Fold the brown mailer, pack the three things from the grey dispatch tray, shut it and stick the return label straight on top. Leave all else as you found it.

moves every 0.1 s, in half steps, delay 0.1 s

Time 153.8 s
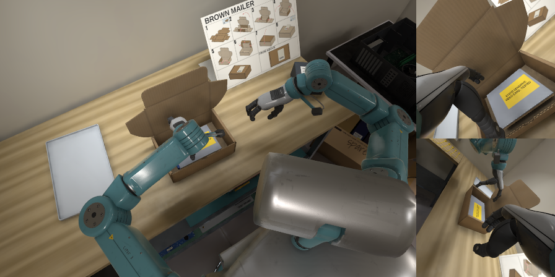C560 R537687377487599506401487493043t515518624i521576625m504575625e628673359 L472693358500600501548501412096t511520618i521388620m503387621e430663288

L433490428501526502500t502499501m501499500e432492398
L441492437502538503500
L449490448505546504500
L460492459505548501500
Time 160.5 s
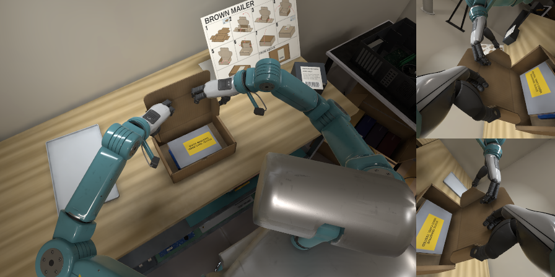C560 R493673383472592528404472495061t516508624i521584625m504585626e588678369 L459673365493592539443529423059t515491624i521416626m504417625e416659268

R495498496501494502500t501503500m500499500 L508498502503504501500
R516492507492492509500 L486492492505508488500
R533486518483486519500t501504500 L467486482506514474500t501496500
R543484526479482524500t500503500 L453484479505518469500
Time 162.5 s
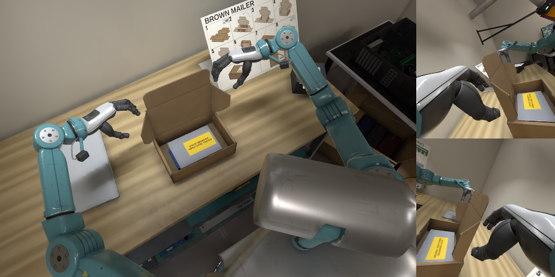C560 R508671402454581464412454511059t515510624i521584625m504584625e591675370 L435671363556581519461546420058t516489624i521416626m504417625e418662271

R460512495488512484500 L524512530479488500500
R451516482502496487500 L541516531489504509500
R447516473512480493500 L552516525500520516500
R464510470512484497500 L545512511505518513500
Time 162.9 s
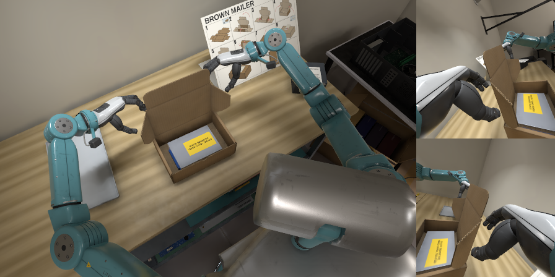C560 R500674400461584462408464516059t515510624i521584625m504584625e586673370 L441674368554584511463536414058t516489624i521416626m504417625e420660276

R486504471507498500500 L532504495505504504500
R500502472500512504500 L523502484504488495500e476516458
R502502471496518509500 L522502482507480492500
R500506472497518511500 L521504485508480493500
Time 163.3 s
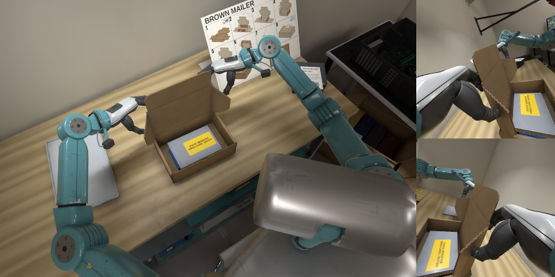C560 R497675394459585465409462515059t514509624i521584625m504584625e585676369 L447675368552584514462538415059t515490624i521416626m504417625e420662275

R499506470501516509500e540528486 L524504486509484495500
R498508469507512508500t502501501 L527508482512490500500
R501510465514506508500 L529510478516494507500
R505514465520502507500 L527514475515498514500
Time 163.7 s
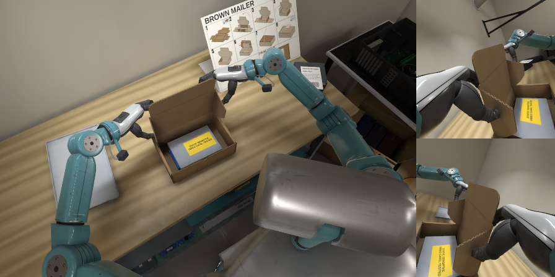C560 R496676388451583472413456523059t514509624i521584625m504584625e594682366 L453676365550582526471544415059t514491624i521416626m504417625e416666265

R509516467523500500500t503501500 L522516474513500518500
R508520470521500492500 L518520476508500521500
R506526471520502486500 L519526477500498523500t502498500i500501500
R507532473515506482500 L518532480494496522500
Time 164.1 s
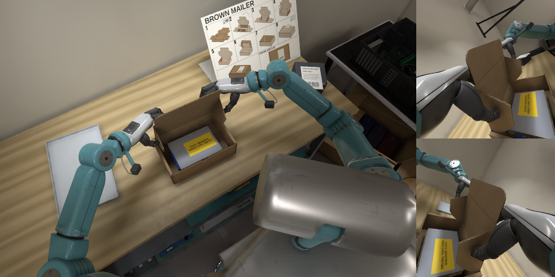C560 R498680382452587486413454516060t515509624i521584625m504584625e600685364 L457680360538587533465546418060t514491624i521415625m504417625e414667258

R508536477511510482500t502502500 L517536481490492519500t502498500
R507540480504514486500 L512542481491486512500i500502500
R509542483499516491500 L509544483491482505500
R510544490490520499500 L503546485493478492500e497508479
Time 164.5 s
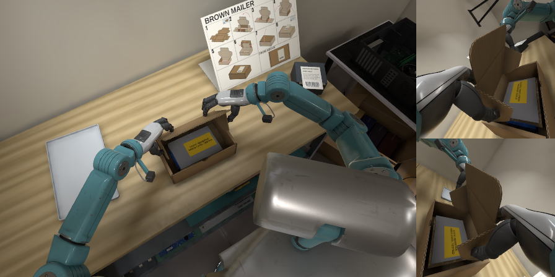C560 R500688378461592495409463521059t516509624i521584625m504584625e603686363 L459688356525592530467537413059t515490624i521416625m504417625e413664255

R511544496481522507500 L498544489495478480500
R508530498483516507500 L498530492497484483500i500502500
R503512501 L499512498
hold
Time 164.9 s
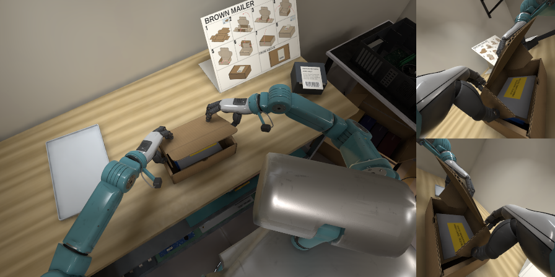C560 R502695376458590491414463535059t516510624i521584625m504584625e607691359 L459695354530590531482537409059t515490624i521416625m504417625e412667251

Rt501501500 Lt502499500
L500502500i500503500
Rt501499500i501502500m500502500 L493486495501506502500t502501500i500501500m500498500
L475452485506518506500i500500499
Rt500499500 L473420477512532509500t502502501i500499500
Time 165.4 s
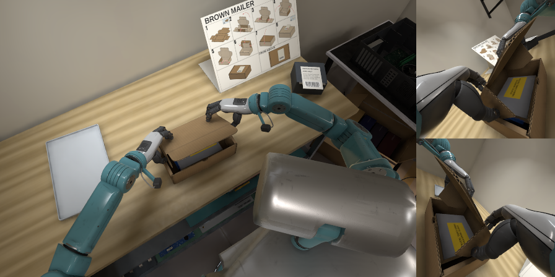C560 R502695377458590491414463535060t516510624i521585625m504584625e607691359 L459694353530590530480537409059t515490624i521416625m504416625e412667250

R499502498i500500501 L492408474516540512500t500501500i500498500
Rt500499500 L517410478519546512500t499501500
L543418482519548512500
R505496509500498500500 L564432486517546513500
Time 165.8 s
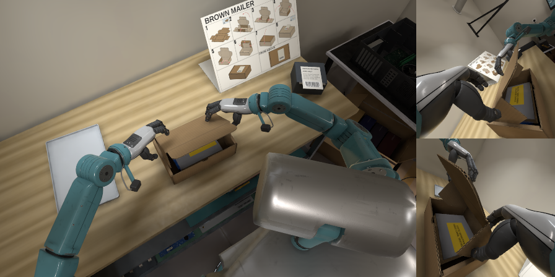C560 R502695377458590491414463535063t515508624i521587626m504585625e607691359 L457676348531590532454543422062t516492625i521415625m504415625e411661249

R519482528502494499500 L586448489516542512500t499500500
R521464544503490498500i500498500 L603464491515540510500e515490558
R502446547505484497500 L611482489513538511500e518492559
R472442539508478498500i500499499 L602504485512532509500e517502550
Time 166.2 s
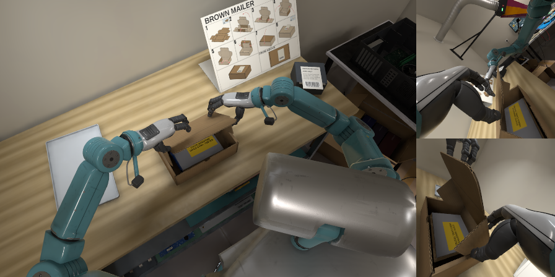C560 R505691382459591491412464531063t515507624i521586626m504585625e608688361 L474665346533589532429546447064t515494624i521415625m504415625e413660259

R446456522510468497500 L580532479510522506500
R425474502513462495500 L557548474506514503500t501494500
R413492486515458494500t503504500 L534552471505506501500
R408508477515456494500t503504500 L518552471505502501500t500499500i500499500
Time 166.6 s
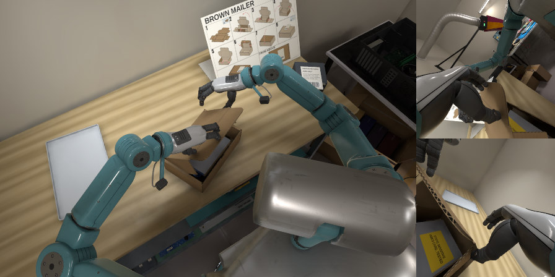C560 R495682387464593489407465509065t514505624i521585625m504585625e593680368 L492669342534588532418544463063t515493624i521415625m504415625e415662266

R410520476514454492500t501502500 L513552474505500501500
R413532477515454494500 L512554477506500503500t501502500
R418544478513456495500 L509556479506500503500t501505500
R436550482511466496500t499499500 L506558483506500503500
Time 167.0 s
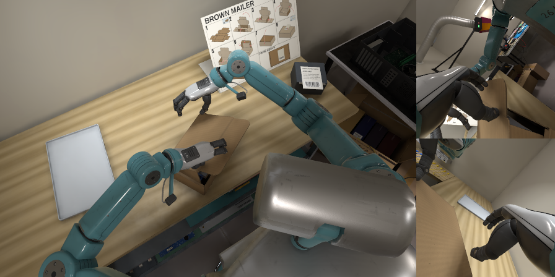C560 R477686382473595488408470474062t516508624i521585625m504585625e570675368 L496680337532587536417545466058t515487624i521414625m504415625e415667261

R466548490508482498500 L505560485506500503500t501506500
R490544499 L507562489t501505500e501522478
R498542501 L507564492504500502500
R500534500 L501560495504500502500t501504500
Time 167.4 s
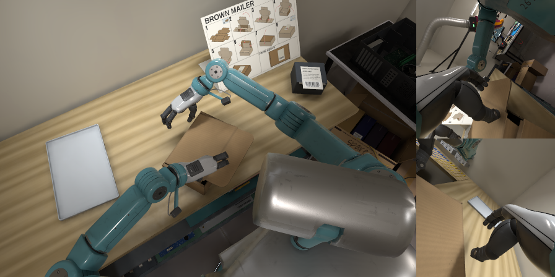C560 R468696379477597489413474458062t515508624i521585625m504586625e559673364 L497692334530587540416544468062t514492624i521414625m504415625e415673256

R500520500 L497552499
L497554506t503506501
L496562516
Rt502500500 L499502505500500500500t506511502i500502500m500502500
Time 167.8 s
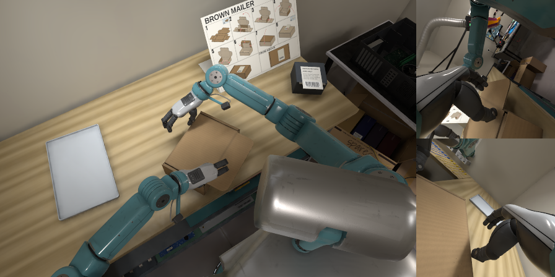C560 R468700378476597489413474458062t513508624i521585625m504586625e559675363 L496698332528586543415543469055t511484623i521414625m504415625e415675253

R500504507t503500501 Lt507516503
L508500507t507517502
Lt504512500
Rt503498500
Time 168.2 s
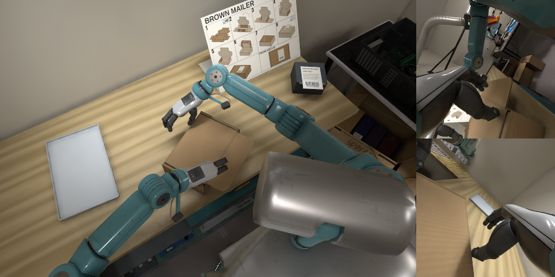C560 R469701379476597489413474458061t514509625i521585625m504586625e559676363 L496697333526586543415541469057t515488625i521416625m504416625e415674254

L501510502
L500508500498500497500t505511499
L500506500
L500504500
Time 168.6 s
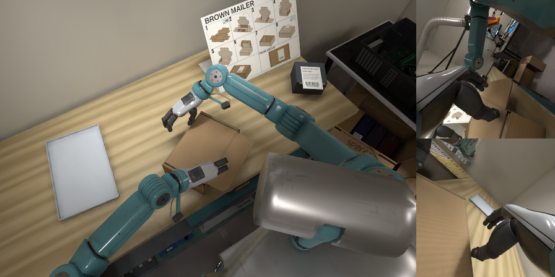C560 R468700379476597489413474458061t515509625i521585625m504586625e559675363 L497697333527586543415542469058t514489625i521416625m504417625e415674254

Rt503497500 L500502500t506511500
L501502502
Rt502498500 L499500503
L498500501t504507500
L500500500
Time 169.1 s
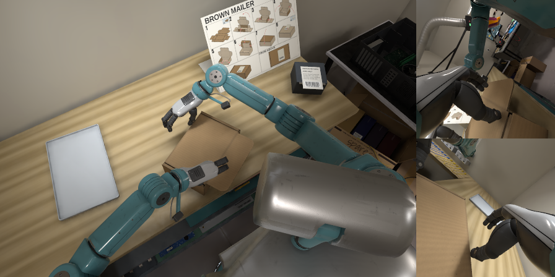C560 R468700379476597489413474458062t516508625i521585625m504586625e559675363 L497696333528586543415543469062t516493625i521416625m504417625e415674254

R503494501 L497494499499498498500t503505499
R518464508500498500500 L488466495496494498500t502503499
R537440516499496503500t501498499 L472444488494486497500
R567456528498494504500t499500499 L452460477488476495500t498496500
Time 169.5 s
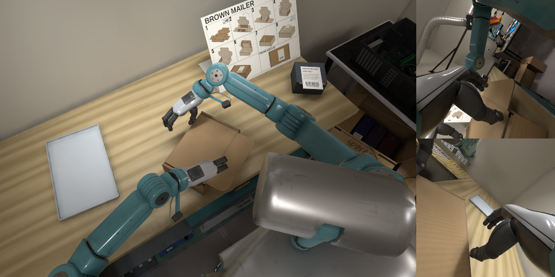C560 R470698380477597489413474457063t517507625i521585625m504586625e560674364 L496694333528586542416543467066t519497624i521416625m504417625e415673254

R588488537498490504500t498501500 L435492471484468493500t497494500
R599504542498490504500 L428510468482464492500t497494500
R600504541498490504500 L427512466482464492500t498496500
R602504540497488502500 L427512466483464494500
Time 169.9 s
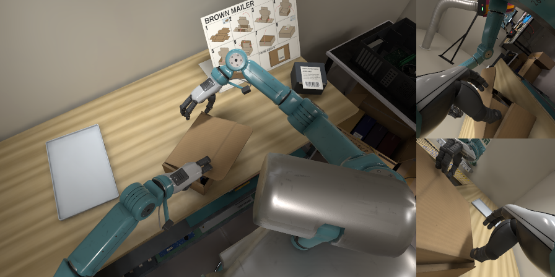C560 R486692387474596486417471453063t515507624i521585625m504586625e571675368 L483689327523590538427542446061t516492624i521416625m504417625e411667240

R600504541497488502500 L428514468483466494500
R599504542496490505500 L431520468484466493500
R592510539498490504500e543488507 L439528475485470495500
R571530526498492501500 L462542487489480497500
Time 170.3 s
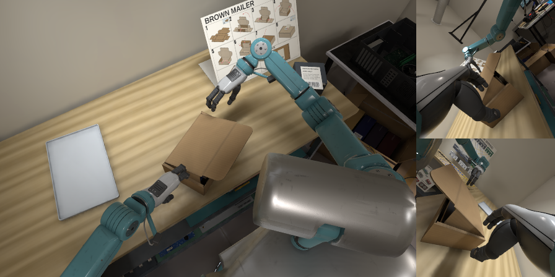C560 R507693396472594482422467447063t515508624i521585625m504586625e582675370 L468693319519593533446537424059t515491624i521416625m504417625e411660223

R543548514498494501500 L486556499
R515562503 L499562505
R501564495 L505560509500500500500e501520513
R494566490 L508556509
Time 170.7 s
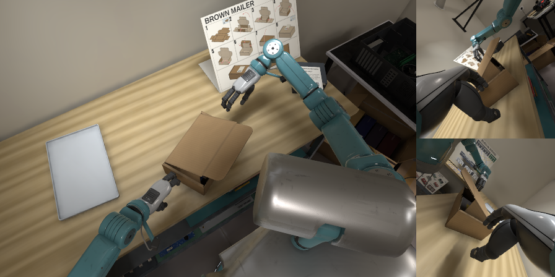C560 R518701399472594480425465444063t515508624i521585625m504586625e587676369 L463703318517594530454534418059t515491624i521416625m504417625e412662220

R491560489 L510546513
R488540484 L510532517
R486520480 L511516519
R488508479 L513508518
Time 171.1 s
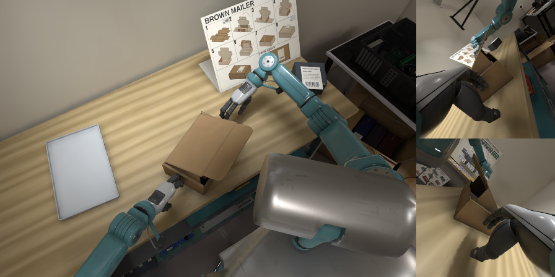C560 R516713397472594480424465444063t515508624i521585625m504586625e586682367 L465713321518594530454534418059t515491624i521416625m504417625e413666224

R488504479500502500500 L508504518
R497504483500508500500 L491504521500506500500m500499500
R503504482499514498500i500503500 L476502526500512500500m500495500
R506504483499518498500i501505500m500504500 L468502528498514501500m499492501
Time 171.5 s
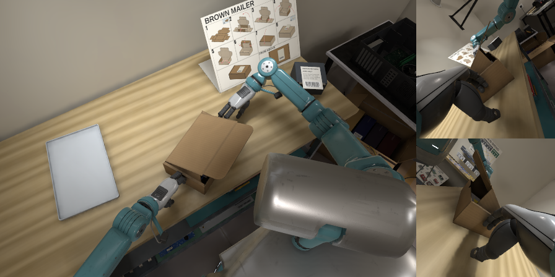C560 R515714393471594481423465447060t515508624i521582625m504583625e589685365 L466714324518594530453535419056t515491624i521416625m505423624e413669228

R503504482500518500500i501506500 L469502530498514501500m499490501
R503504482500516500500i501506500m501505500 L469502530498514501500m499489501
R502504480500516500500i501507500 L469500530498514501500m499488501
R501504478502518499500i501507500m501505500 L470500531498514501500m499487501
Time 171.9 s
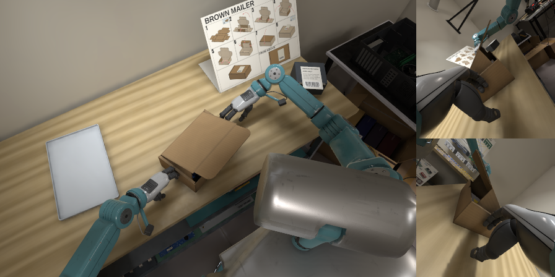C560 R516714391469594485416465458060t515507624i520583625m504583625e598689362 L459714329521594528445535424056t515490624i521416625m504422625e412668231

R501504478501518497500i501507500m501505500 L472500532498516501500m500487501
R501504478499516498500m501505500 L474500531498516501500m500486501
R499504478500516500500i502507500e534504487 L475500533498516501500m500486501
R498502476500516500500i502507500m501505501e534504487 L477498532500514500500m500485500
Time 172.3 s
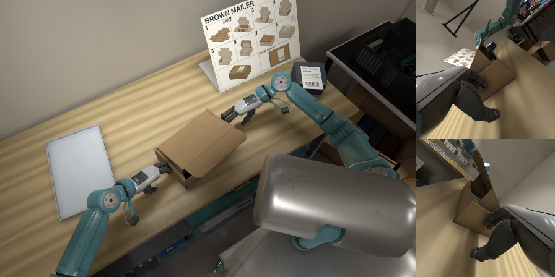C560 R518714388467594489411465471062t515507624i521584626m504585625e606692358 L452714335524594525438535430057t515490624i521416625m504420625e413671237

R498502476499516498500i502508500 L480498533500514500500m500486500
R495502475499516498500 L481498534500516500500m501485500e506502550
R496502477502514499500m501505500 L481498532499516503500e508500549
R497502483502508499500i502508499 L490496519m501485500e505500532
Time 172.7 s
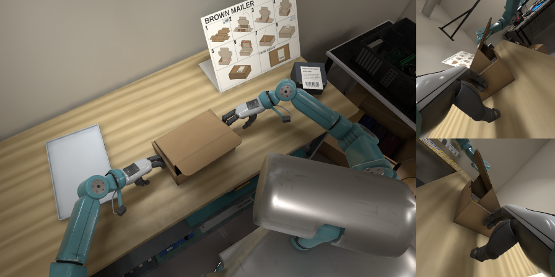C560 R518714385466594494408465483062t515507624i521584626m504585626e613693355 L446715341526594523432535436058t515490624i521416625m504418625e414673246

R500502493 L497496506e503498512
R508500502i501508499 L493494495e499496498
R519492510 L481486488e495492491
R527468514i500505499m500501500 L475466485e490482487
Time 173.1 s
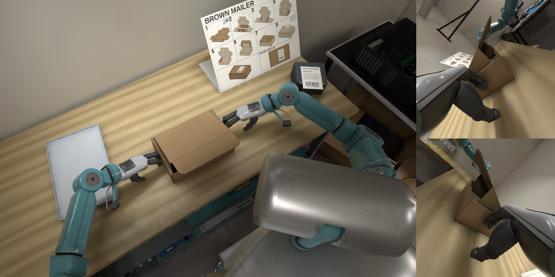C560 R519714384466594496407466487065t515507624i522588625m505588626e616692354 L443714342526594522429534438062t515490624i521416625m504411626e414673249

R528440516i499498500m499497500 L473440486m500504500
R525414515i499494501m499496500 L476416486m500510500
R520412511i499494501 L480410489m500511500
R513442506 L487442494
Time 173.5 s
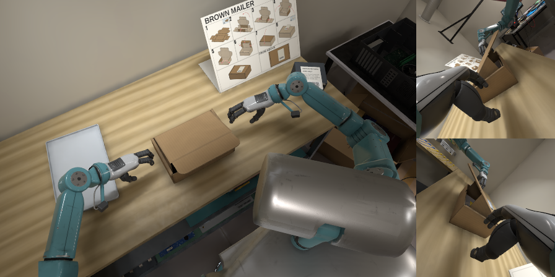C560 R525703387466594496407466486066t515507624i522590625m504587626e618687357 L438703339526594522429534439063t515491624i521416625m504409626e412668246

L496480498
hold
hold
hold
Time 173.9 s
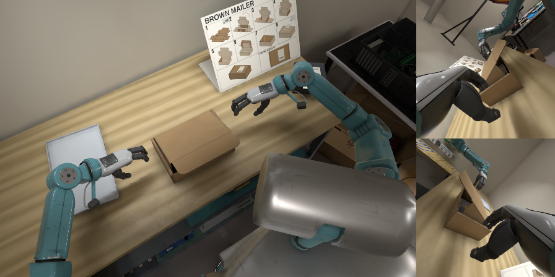C560 R526696388466594496407466486064t515507624i521586626m504586626e619684358 L436695338526594522429534439060t515491624i521416625m505416625e411666245

hold
hold
R497500499
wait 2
R493498500 L504496500502502499500i500499500
R461484500499490498500 L530474496503504498500t500501500i500498500m500499500
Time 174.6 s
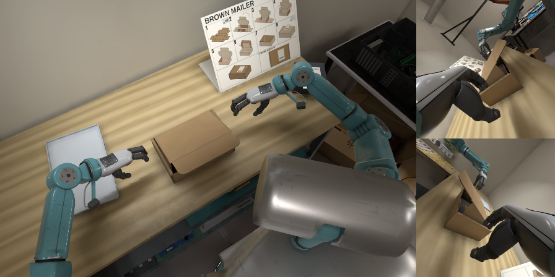C560 R526696388466594496407466486064t515507624i521586626m504586626e618684358 L436695338526594522429534439060t515491624i521416625m505416625e411666245

R425468502500482496500 L559448494506506499500
R407460503503476494500 L573436490509508499500i500499500e495478496
R405460500503476494500 L576436488509510499500e497478502
R404466493501478495500 L577434490508510498500e497480506
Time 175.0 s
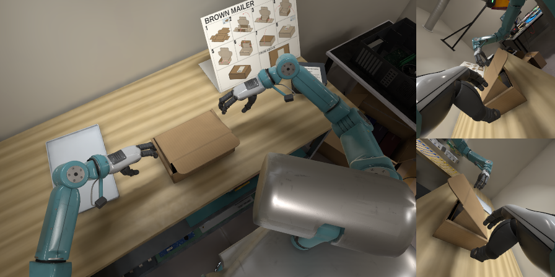C560 R513690388469595492408468476064t515507624i521586626m504586626e603682365 L446687337527593525426537443062t515491624i521414625m505415625e411663244

R402476490501480495500 L578436492510510497500
R401490481502484496500 L584448497510510497500
R402502474503488498500 L589460506508510498500
R403514473502490499500 L593476513509510499500
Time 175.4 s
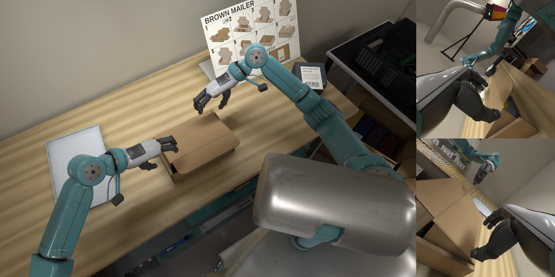C560 R493685385475596489412472462064t515507624i521586626m504586626e580675369 L464674336530591529423541451062t515491624i521414625m505415625e410660247

R405520479502492499500 L596492518509508499500e511500551
R409528486502494499500 L595510517508508498500e514504548
R422536492 L591526510507506496500
R450540497 L571544498505504497500
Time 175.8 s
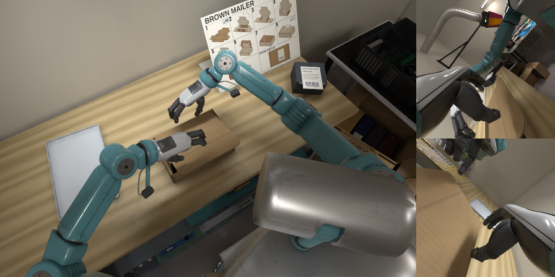C560 R473689380477597488414474456064t515507624i521586626m504586626e561671366 L484671340532589532420544459062t515491624i521414625m505415625e413660258

R479540500 L550556490504502500500
R497540502 L529558483507500505500
R503536501 L517556478514500508500
R502524499500500500500 L511558480513500506500t500501501
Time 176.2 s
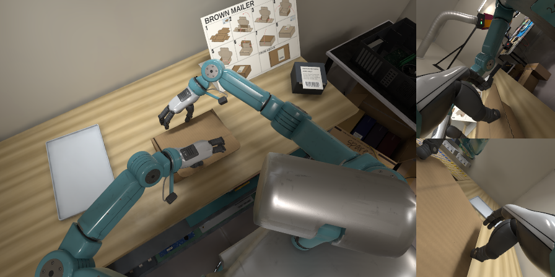C560 R466698380477597488414474455063t515508624i521586626m504586626e555672362 L495682338532588535419545462062t515491624i521414625m505415625e414664261

L507562484509500504500e500524479
L504564491506500503500e502526483
L501562495504500502500e504526486
Rt501499501 L498554501t500500499e505522493
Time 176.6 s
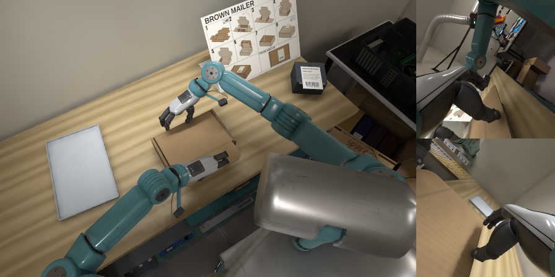C560 R466699380478597489414475455062t514509624i521586626m504586626e555672362 L497694335529586542417544465062t515492625i521414625m505415625e414670256

R501516502 L497546506t501500499
L494540510
Rt502498500 L494536513
L498538504t502502500
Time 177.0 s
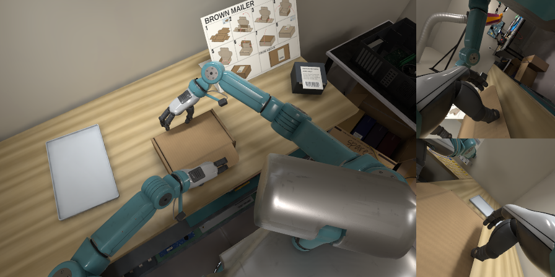C560 R466699380478597489414475455062t514509625i521586626m504586626e555672362 L497703335528586542417544466061t514490624i521414625m505415625e415674255

L504540495t503503501
L502538496t502504501
Rt502497500 L498534501t502505501
L495520507t499504500
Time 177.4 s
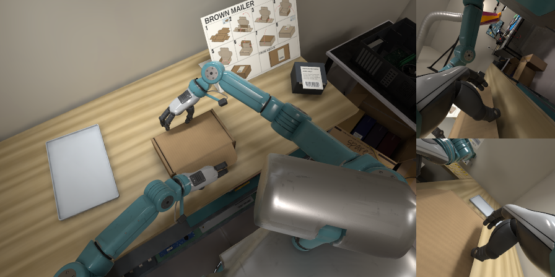C560 R466699380478597489414475455062t515509624i521586626m504586626e555672362 L497711335528586542417544465061t518491624i521414625m505415625e417677254

L494506510t498503500
Rt502497500 L494488513t496502500
L490474519t495501500
L490466522t494499499
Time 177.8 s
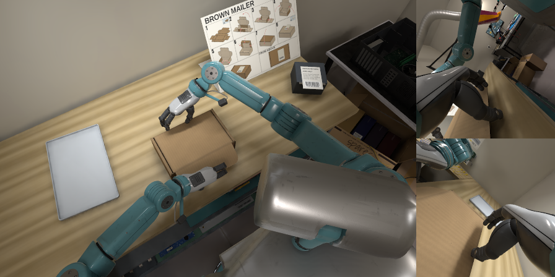C560 R466699380478597489414475455062t514509624i521586626m504586626e555672362 L496713336528586542417544465065t520495625i521414625m505415625e417678254

Rt505496501 L489464525t492497499
L487462529t491496499
R502516499t509496501 L486462531t490496500
R502516499t511496501 L485464530t489496500
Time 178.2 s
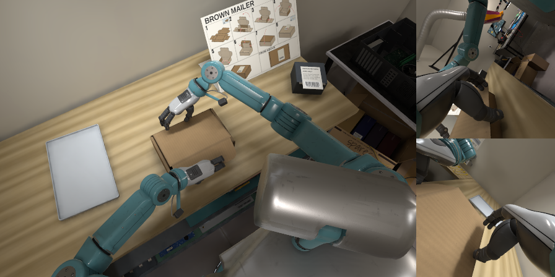C560 R466698380477597490414475455062t509509624i521586626m504586626e555672362 L495706339528586542418544464065t520495624i521414625m505415625e416675256

Rt512496501 L485466530t489496500
R502518499t512496501 L487470526m499500500
Rt513496500 L489472525t493496499m499501500
Rt513496500 L490482522
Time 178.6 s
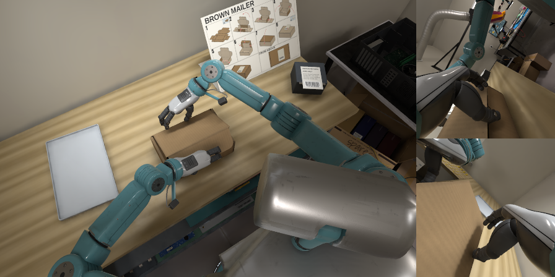C560 R466697380477597490415475454062t511509624i521586626m504586626e555671362 L492699344529586542418545465064t513493624i521414625m504414625e416673259

Rt513496500 L490490522501502502500e502490515
Rt513496500 L490494522t497497500
Rt514496500 L492498518
L495498512t498498500m500502500
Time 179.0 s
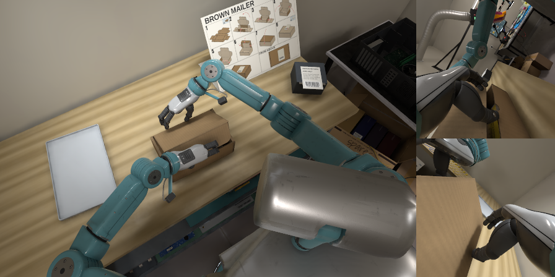C560 R466697380477597490415475454062t513508624i521586626m504586626e554671362 L490697347529586542417545466063t512492624i521414625m504414625e417672261

Rt514495500 L497498506t499498500
Lt500499500
Rt514495500
Lt500499500
Rt515495501 L497498506496494498500t501500501
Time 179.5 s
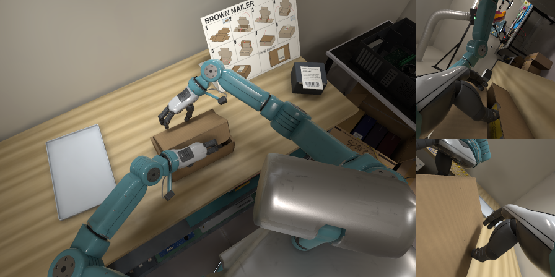C560 R466697380477597490415475454063t514508624i521586626m504586626e554671362 L489697348529586542417544466062t513491624i521414625m504414625e417672262

L492496509491486492500
Rt515495500 L491494508488476486500
Rt516494500 L497496502487468485500t502501500
L503504498486470487500
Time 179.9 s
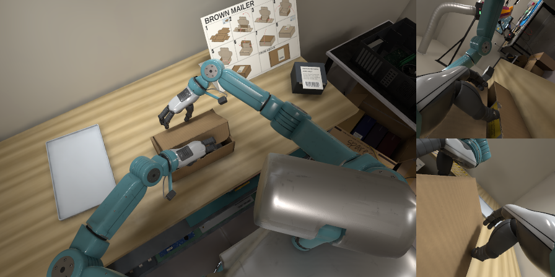C560 R466697380477597490415475454062t514509625i521586626m504586626e554671362 L489697349529587540423546457061t513491625i521414625m505414625e416671261

L506512494490474490500m498502499
L505520493494482494500
R504522495t515494499 L505526493m498501500
Rt515494499 L503530494
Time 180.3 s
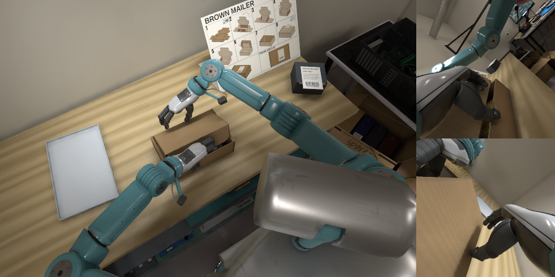C560 R466697380477597490415475454062t515508625i521586626m504586626e554671362 L490699347529587539435548441062t515492625i521414625m504416625e416671259

L501530495
Rt515494499 L500524496m499499500
hold
Lm499498500
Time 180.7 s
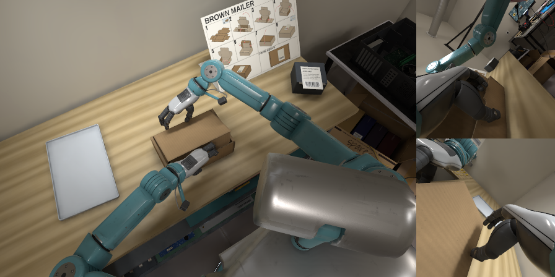C560 R466698380477597490415475454063t515508624i521586626m504586626e554671362 L491705346529587539436548440061t515492625i521414625m504416625e416675257

L498500504
Lm499498501
Rt513495500 L498498501m499497501
L503494494498498501500
L507484484497500502500
Rt511495500 L507454489487510510500m499498500
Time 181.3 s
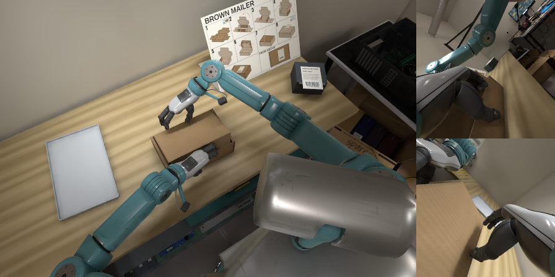C560 R466697380477597490415475454064t517507624i521586626m504586626e554671362 L492705345528588539436547440062t515492625i521414625m504415626e416675257

Rt506495500 L502426499476520519500
Rt504496500 L499410505470524524500m500500499
Rt503496501 L496410509470524524500m501501499e515412574
Rt501496501 L487424529474522522500m501501500e528424576
